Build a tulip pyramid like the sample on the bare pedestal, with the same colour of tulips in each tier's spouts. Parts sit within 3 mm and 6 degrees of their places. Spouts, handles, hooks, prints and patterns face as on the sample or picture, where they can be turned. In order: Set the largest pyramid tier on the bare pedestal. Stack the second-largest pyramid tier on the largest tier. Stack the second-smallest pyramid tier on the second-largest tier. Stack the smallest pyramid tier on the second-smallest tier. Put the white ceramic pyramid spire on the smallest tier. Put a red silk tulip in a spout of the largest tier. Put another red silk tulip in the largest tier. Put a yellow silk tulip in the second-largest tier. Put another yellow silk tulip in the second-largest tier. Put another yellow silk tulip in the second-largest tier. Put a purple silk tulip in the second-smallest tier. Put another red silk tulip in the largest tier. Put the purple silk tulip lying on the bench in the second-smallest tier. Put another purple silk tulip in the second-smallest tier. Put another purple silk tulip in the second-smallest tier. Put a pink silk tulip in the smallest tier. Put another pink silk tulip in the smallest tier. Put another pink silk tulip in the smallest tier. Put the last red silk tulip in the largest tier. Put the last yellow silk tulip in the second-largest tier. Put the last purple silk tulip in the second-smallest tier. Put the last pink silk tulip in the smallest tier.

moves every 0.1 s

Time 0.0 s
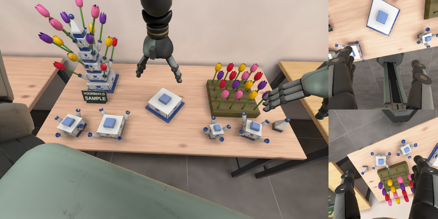C555 R599591313500600500406500534126t500425645i523574647m500574647r477574647e622502243 L495591351499600499594500467126t500576645i523426647m500426647r477426647e427498324 E519555

R499499499 L499499499
R499497499 L499497499
R499491499e499493502 L499492499e502493501
R499484499e500485502 L500484499e502485501
R499477499e499479502 L500477498e502479501
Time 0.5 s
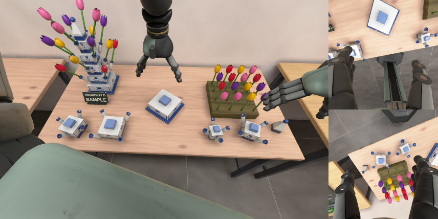C555 R599590313500600500406500534126t500425645i523574647m500574647r477574647e622502243 L495590351499600499594500467126t500576645i523426647m500426647r477426647e427499324 E519555

R499473498e498477501 L499473498e502478500
R499475499e498478502 L499475499e502479500
R499480499e499480503 L499480499e502481501
R500480499e499480503 L499480500e502481501
R500479499e499480502 L499480500e502480501
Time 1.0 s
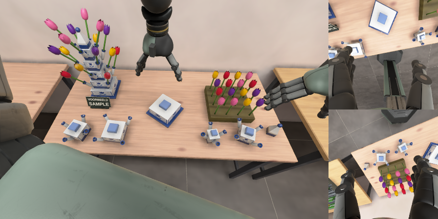C555 R599589312500600500406500534126t500425645i523574647m500574647r477574647e622502243 L494589351499600499594500467126t500576645i523426647m500426647r477426647e427499323 E519555

R499479499e499480503 L500479499e502480501
R499480499e500481503 L500480498e502481502
R499479499e499480503 L499479498e502480501
R499481499e499481503 L499481499e502481501
R499486499e501483504 L499486499e502484503
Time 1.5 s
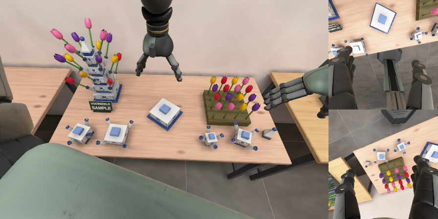C555 R599589313500600500406500534126t500425645i523574647m500574647r477574647e622501243 L495589350499600499594500467126t500576645i523426647m500426647r477426647e427498323 E519555

L499494499
hold
hold
hold
hold
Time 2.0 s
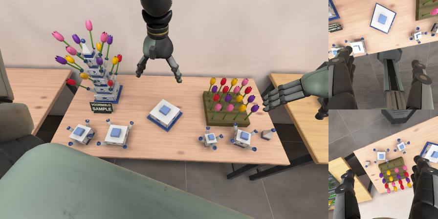C555 R599591312500600500406500534126t500425645i523574647m500574647r477574647e622502243 L494591350499600499594500467126t500576645i523426647m500426647r477426647e427498324 E519555

L494505497t500498500i500502500m500502500r500502500
L487514496500499500500t500495500i500505500m500505500r500505500
L479523496500498500500t500492500i500508500m500508500r500508500
L473530495500497500500t500490500i500510500m500510500r500510500
L469535494500497500500t500490500i500510500m500510500r500510500
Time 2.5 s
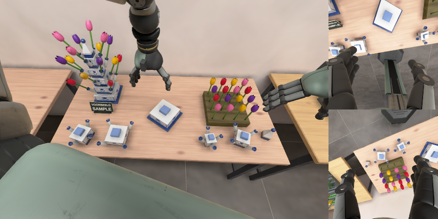C555 R599591313500600500406500534126t500425645i523574647m500574647r477574647e622502243 L485602349499600499595501470112t500566645i523437647m500437647r477437647e420504325 E519555

L467537493501497499500t500492500i500510500m500510500r500510500
L466538492501497499500t500493500i500510500m500510500r500510500e470530504
L466538492500497500500t500494500i500511500m500511500r500511500e472532503
L466540493500497501500t500493500i500511500m500511500r500511500e474531501
R500499499 L467540493500497500500t500493500i500511500m500511500r500511500e473536499
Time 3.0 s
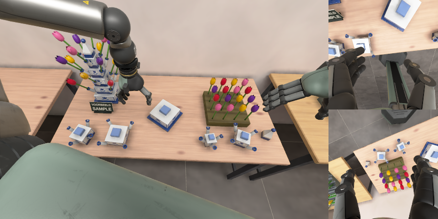C555 R599590313500600500406500534126t500425645i523574647m500574647r477574647e622502243 L467624345500600499597500475086t500556646i523453647m500453647r477453647e404519327 E519555

L467539493501497500500t500492499i500504500m500504500r500504500e472534496
L466539492501496500500t500491499i500505500m500505500r500505500e472534492
L466538492500496500500t500490500e472536489
L466538492500497500500t500499500i500502500m500502500r500502500e473537486
L466539493501497500500t500488499i500509499m500509499r500509499e476534484
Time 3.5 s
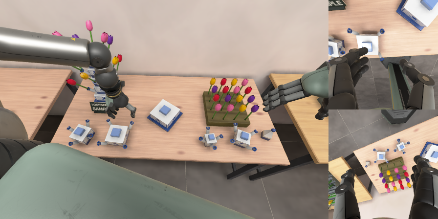C555 R599591313500600500406500534126t500425645i523574647m500574647r477574647e623501243 L449646342500600499598500481070t500547645i523459647m500459647r477459647e388539321 E519555

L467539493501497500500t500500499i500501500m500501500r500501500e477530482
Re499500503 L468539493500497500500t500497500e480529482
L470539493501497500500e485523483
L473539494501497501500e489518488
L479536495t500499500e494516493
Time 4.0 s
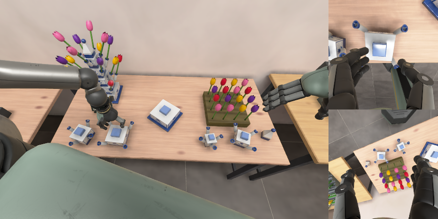C555 R599591313500600500406500534126t500425645i523574647m500574647r477574647e623502243 L433668339500600500599500487065t500543645i523460647m500460647r477460647e378553312 E519555

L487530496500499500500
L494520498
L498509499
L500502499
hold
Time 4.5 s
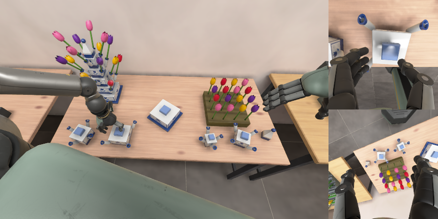C555 R599590313500600500406500534126t500425645i523574647m500574647r477574647e623502243 L430675339500600500599500487065t500543645i523460647m500460647r477460647e378557312 E519555

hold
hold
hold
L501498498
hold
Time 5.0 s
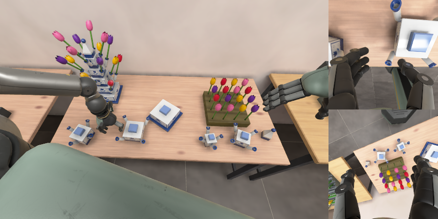C555 R599590313500600500406500534126t500425645i523574647m500574647r477574647e623502243 L430675338500600500599500487065t500543645i523460647m500460647r477460647e378557312 E519555

hold
hold
L508497501
L517494504
L529492508501499500500
L537491510
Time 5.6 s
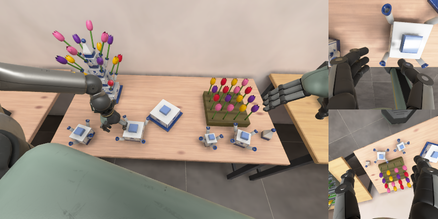C555 R599590313500600500406500534126t500425645i523574647m500574647r477574647e623502244 L437673340500600500599500488065t500543645i523460647m500460647r477460647e382557316 E519555

L541494511500499500500
L540499511
L528506507500499500500
L515511503
L505508500
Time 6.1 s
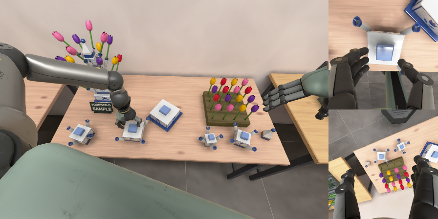C555 R599591312500600500406500534126t500425645i523574647m500574647r477574647e622501243 L454675345500600500599500489065t500543645i523460647m500460647r477460647e395560327 E519555

L501502499
hold
hold
L500504500
L500510500
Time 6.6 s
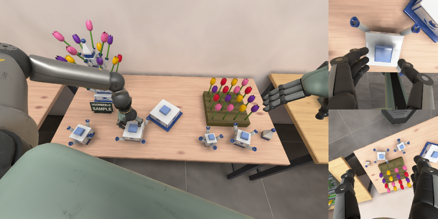C555 R599590313500600500406500534126t500425645i523574647m500574647r477574647e622502243 L454676345500600500599500489065t500543645i523460647m500460647r477460647e396560328 E519555

L500515499500501500500
L500517499
L500516499
L500512499
hold
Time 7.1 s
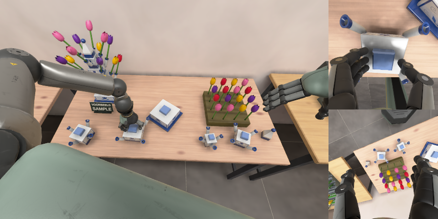C555 R599590313500600500406500534126t500425645i523574647m500574647r477574647e622502243 L454684345500600500599500488065t500543645i523460647m500460647r477460647e399565329 E519555

L500501499
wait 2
Lt500498500i500502500m500502500r500502500
Lt500495500i500505500m500505500r500505500
Lt500491500i500508500m500508500r500508500
Lt500489500i500511500m500511500r500511500
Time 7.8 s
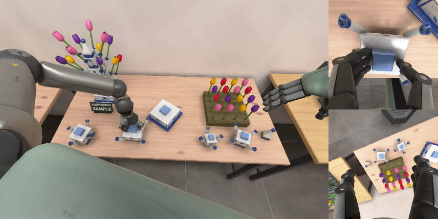C555 R599590313500600500406500534126t500425645i523574647m500574647r477574647e622502243 L454685345500600500599500488054t500537645i523466647m500466647r477466647e399565329 E519555

Lt500488500i500512500m500512500r500512500
Lt500497499i500502499m500502499r500502499
Lt500490497i500504498m500504498r500504498
Lt500479493i500508497m500508497r500508497
Lt500474491i500512497m500512497r500512497
Lr500512497
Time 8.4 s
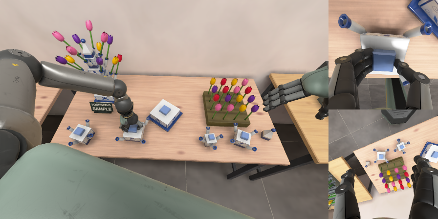C555 R599590312500600500406500534126t500425645i523574647m500574647r477574647e622501243 L454685345500600500599500488043t500531644i523470646m500470646r477470646e399565329 E519555

L500497499t500474492i500515497m500515497r500515497e504496503
L500490499e501492502
L502480501e497490500
L506470504500502500500
L513461508500505500500
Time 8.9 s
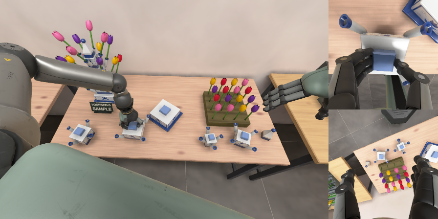C555 R599590312500600500406500534126t500425645i523574647m500574647r477574647e623502243 L456677346500600500599500486043t500531644i523471646m500471646r477471646e399561329 E519555

L523458514500508500500
L530461519500511500500
L535466524500513500500
L537473526500513501500
L540479527500513500500
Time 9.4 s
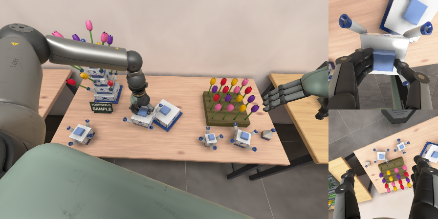C555 R599591312500600500406500534126t500425645i523574647m500574647r477574647e622501243 L471661357500600500594500467043t500531644i523471647m500471646r477471646e410553336 E519555

L541484527500513500500
L542488528500513500500
L541492528501512500500e550494512
L539498527501512500500
L534503523501511500500
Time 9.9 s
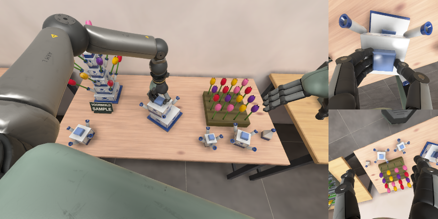C555 R599591312500600500406500534126t500425645i523574647m500574647r477574647e622501243 L493657373500600500584500446043t500531644i523471646m500471646r477471646e435550342 E519555

L524508515500507500500
L511510508500503500500
L503507503
L499502499
hold
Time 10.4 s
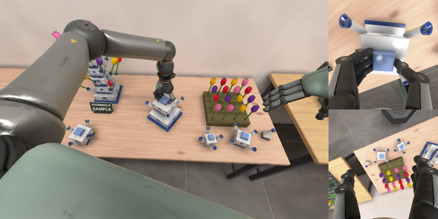C555 R599591312500600500406500534126t500425645i523574647m500574647r477574647e622501242 L500662377500600500580500440043t500531644i523471647m500471646r477471647e445554342 E519555

L499498499
L500498499
hold
L499498499
hold
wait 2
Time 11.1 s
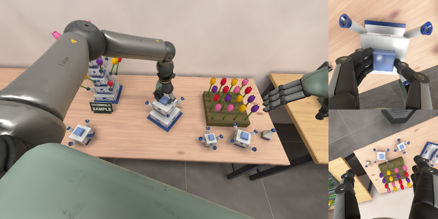C555 R599591312500600500406500534126t500425645i523574647m500574647r477574647e622502243 L500662378500600500580500440043t500531644i523471647m500471646r477471647e445554342 E519555

hold
hold
L499497498
hold
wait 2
L500502499501501500500
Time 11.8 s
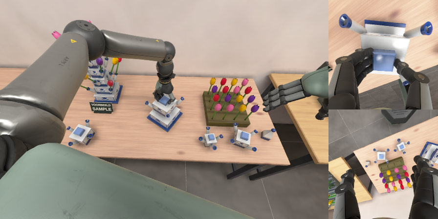C555 R599591312500600500406500534126t500425645i523574647m500574647r477574647e622502243 L500662377500600500580500440043t500531644i523471647m500471646r477471647e445554342 E519555

L500507499
L499508499501501500500
L499506499
L499506499
L499505499
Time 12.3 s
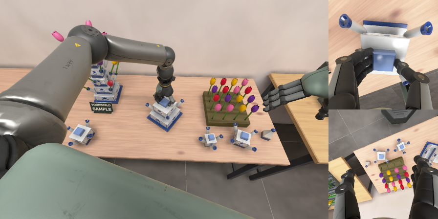C555 R599591312500600500406500534126t500425645i523574647m500574647r477574647e622502243 L500667378500600501579501439043t500531644i523471647m500471646r477471647e446557342 E519555

L499505499
L499505499
L499503498
hold
L500498499
hold
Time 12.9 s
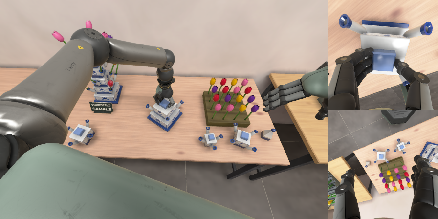C555 R599591312500600500406500534126t500425645i523574647m500574647r477574647e622502243 L500670378500600501579501439043t500531644i523471647m500471646r477471647e447559342 E519555

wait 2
L499498499t500487497i500507499m500507499r500507499
Lt500501500i500501500m500501500r500501500
Li500499500m500499500r500499500
hold
Lt500499500i500499500m500499500r500499500
Lt500500499i500499500m500499500r500499500
Lt500504500i500495500m500495500r500495500
Lt500508500i500493500m500493500r500493500
hold
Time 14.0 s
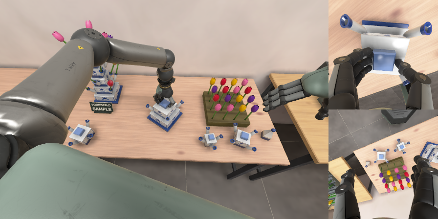C555 R599591312500600500406500534126t500425645i523574647m500574647r477574647e622502243 L500670378500600501579501439054t500537645i523465647m500465647r477465647e447559342 E519555

Lt500504501i500496500m500496500r500496500
Lt500501500
hold
L499495499
L499487499
L494479497500497499500
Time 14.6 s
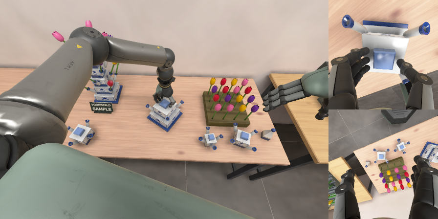C555 R599591312500600500406500534126t500425645i523574647m500574647r477574647e622502243 L500668378500600501579501439061t500540645i523462647m500462647r477462647e446557342 E519555

L482476493500493500500
L470481490500488500500
L463490488500484500500
L459498487499482500500
L458501486499482499500
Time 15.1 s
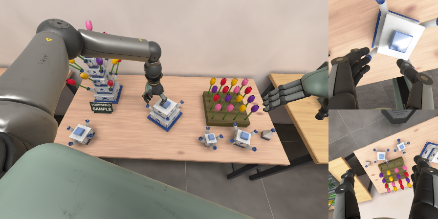C555 R599591312500600500406500534126t500425645i523574647m500574647r477574647e622502243 L485660373500600501591501459061t500540645i523462647m500462647r477462647e428553341 E519555

L458502486500482500500
L459502486500482500500
L459503486500482500500
L459503486500482500500
L458502486500482500500
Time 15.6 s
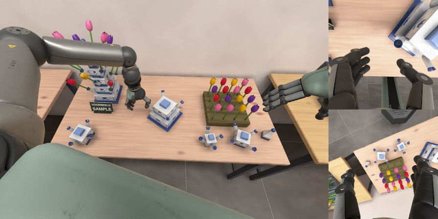C555 R599591312500600500406500534126t500425645i523574647m500574647r477574647e622502243 L465662367500600501599500489061t500540645i523462647m500462647r477462647e406554334 E519555

L459502487500482500500
L459502486499482500500
L459502486499482500500
L459502486500482500500
L459502486500482500500
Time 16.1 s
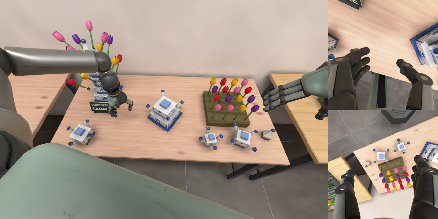C555 R599591312500600500406500534126t500425645i523574647m500574647r477574647e623502243 L442663360500600501597500524061t500540645i523462647m500462647r477462647e388555321 E519555

L459502486500482500500
L459502486500482500500
L459502486500482500500
L459502486500482500500
L460502486500482500500
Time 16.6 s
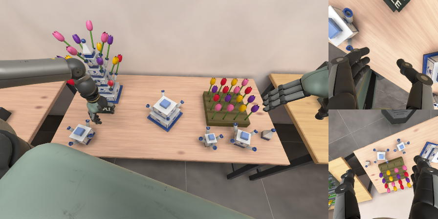C555 R599591313500600500406500534126t500425645i523574647m500574647r477574647e623502243 L418665353500600500581500558061t500540645i523462647m500462647r477462647e374555306 E519555

L460502486500482500500
L460502486500482500500
L460502486500482500500
L459503486500482500500
L459504485500482500500
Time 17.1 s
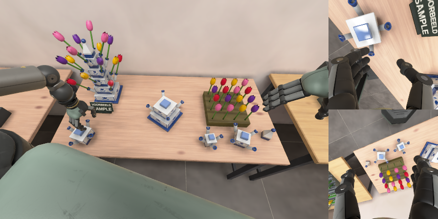C555 R599591313500600500406500534126t500425645i523574647m500574647r477574647e623502244 L395667346500600500557500582061t500540645i523462647m500462647r477462647e365554291 E519555

L461506486500482500500
L464511487500484501500
L472515490500488501500
L483517494500492500500
L493512497
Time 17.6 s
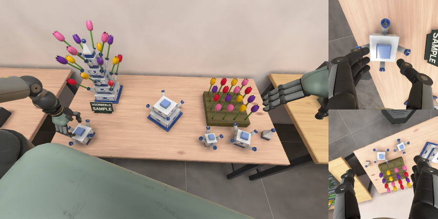C555 R600590313500600500406500534126t500425645i523574647m500574647r477574647e623502244 L379674341500600500533500594061t500540645i523462647m500462647r477462647e363553286 E519555

L499505498
hold
hold
hold
L500499499
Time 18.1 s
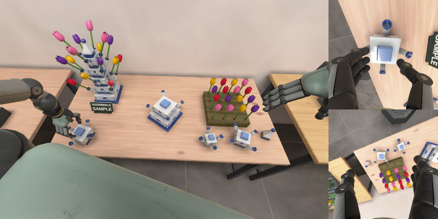C555 R599591313500600500406500534126t500425645i523574647m500574647r477574647e623502244 L378675341500600500533500594061t500540645i523462647m500462647r477462647e363554286 E519555

hold
L501499500
hold
L501499499
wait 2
L501504499501499500500
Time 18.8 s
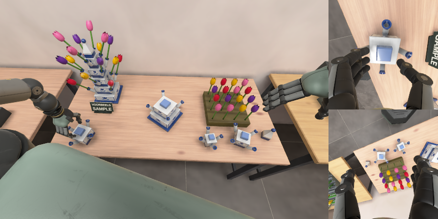C555 R599591313500600500406500534126t500425645i523574647m500574647r477574647e623502244 L378676341500600500533500594061t500540645i523462647m500462647r477462647e363554287 E519555

L501510500
L501515500
L502517500500500501500
L501516500
L501512499
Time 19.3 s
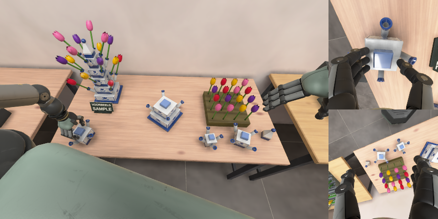C555 R599591313500600500406500534126t500425645i523574647m500574647r477574647e623502244 L379684341500600500532500595061t500540645i523462647m500462647r477462647e365556292 E519555

hold
L501501498
hold
hold
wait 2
Lt500496500i500504500m500504500r500504500
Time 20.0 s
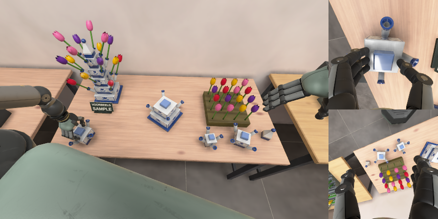C555 R599591313500600500406500534126t500425645i523574647m500574647r477574647e623502244 L379686341499600500532500595061t500540645i523462647m500462647r477462647e366557293 E519555

Lt500493500i500507500m500507500r500507500
Lt500490500i500510500m500510500r500510500
Lt500489500i500511500m500511500r500511500
Lt500489500i500511500m500511500r500511500
Lt500495499i500503499m500503499r500503499
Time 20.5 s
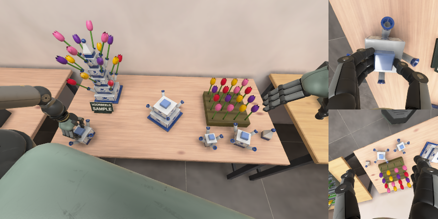C555 R599591313500600500406500534126t500425645i523574647m500574647r477574647e623502244 L379686341499600500532500595040t500530645i523473647m500473647r477473647e366557293 E519555

Lt500487496i500505498m500506498r500505498
Lt500478492i500509496m500510496r500510496
Lt500477492i500511497m500511497r500511497
L500498499t500476492i500513497m500513497r500513497
L501493499t500477492
L501485499
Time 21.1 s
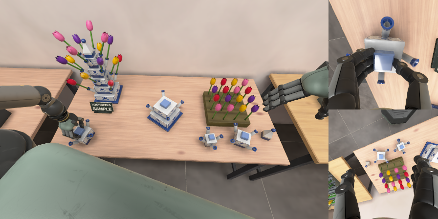C555 R600591313500600500406500534126t500425645i523574647m500574647r477574647e623502243 L379685341499600500532500595038t500528644i523473646m500473647r477473647e366556292 E519555

L507476501500498500500
L518468504500494500500
L531466509500491500500
L540469511500489500500
L545473514500487500500
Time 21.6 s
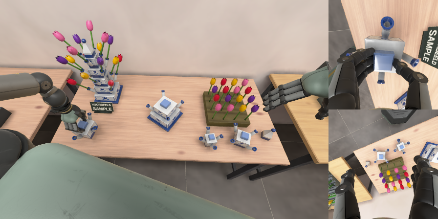C555 R600590313500600500406500534126t500425645i523574647m500574647r477574647e623502244 L391671345499600500520500598038t500528644i523473647m500473647r477473647e365554291 E519555

L547476515500486500500
L547477514500486499500e512499526
L548477513501486499500e515497529
L548477513501486500500
L547478513500486500500
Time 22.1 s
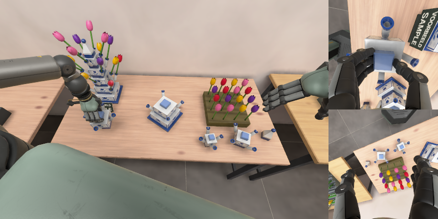C555 R599591313500600500406500534126t500425645i523574647m500574647r477574647e623502243 L416659352499600501494499600038t500528644i523473647m500473647r477473647e372553303 E519555

L548478513500486500500
L548479514500486500500
L549479514500486499500
L548480513500485499500e531493533
L549481514500485500500e537491532
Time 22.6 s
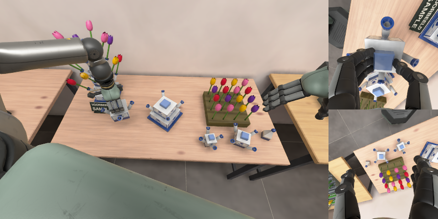C555 R599591312500600500406500534126t500425645i523574647m500574647r477574647e623502243 L442649360500600500467500594038t500528644i523473647m500473647r477473647e386551320 E519555

Re499499503 L549483514500486500500e540487532
Re498500503 L551485513500486499500e544480530
L550486514500486499500e548477527
L550486515501486500500e549484524
L549488514501486500500e548493520
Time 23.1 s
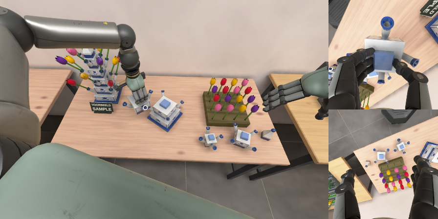C555 R599591312500600500406500534126t500425645i523574647m500574647r477574647e622501243 L466642368499600500445500584038t500528644i523473647m500473647r477473647e410542335 E519555

L549492513500486499500e550495517
L549493514500486499500e553491514
L549496514501487500500
L546499513501488500500
L535505509500490499500
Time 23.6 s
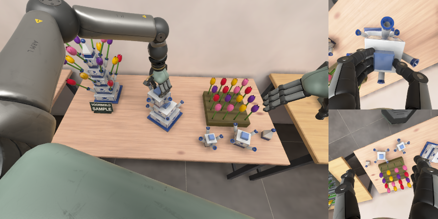C555 R599591312500600500406500534126t500425645i523574647m500574647r477574647e622501243 L495640376499600500424499565038t500528644i523473647m500473647r477473647e436541342 E519555

L521510505500494499500
L508510502501497500500
L501505500
hold
L499499499
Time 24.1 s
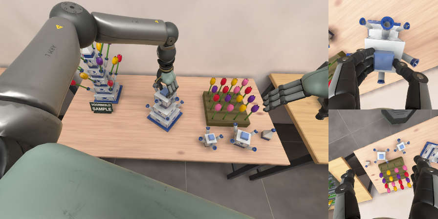C555 R599590312500600500406500534126t500425645i523574647m500574647r477574647e622501242 L501644378499600500420499560038t500528644i523473647m500473647r477473647e443544342 E519555

hold
hold
hold
L499498498
hold
